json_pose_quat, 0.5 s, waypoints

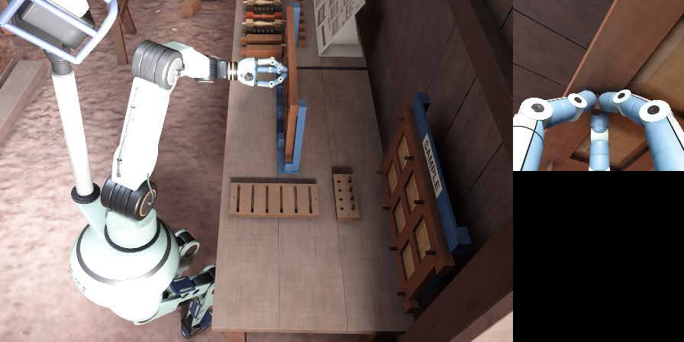R 580 58 294, 79 -61 -5, -4 3 -100, 4, tips 0 -11 145, 7 5 145, -8 6 145. Base. Camera -198 -757 1289, 37 46 -81, 77 -63 0
{"arm": {"position": [0.580, 0.058, 0.294], "rotation": [0.304, -0.318, 0.650, -0.619], "gripper": 0.004, "thumb": [0.000, -0.011, 0.145], "index": [0.007, 0.005, 0.145], "middle": [-0.008, 0.006, 0.145]}, "base": [0.000, 0.000, 0.000]}

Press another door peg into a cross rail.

{"arm": {"position": [0.577, 0.060, 0.294], "rotation": [0.303, -0.318, 0.651, -0.619], "gripper": 0.023, "thumb": [0.000, -0.020, 0.146], "index": [0.017, 0.010, 0.147], "middle": [-0.016, 0.010, 0.146]}}
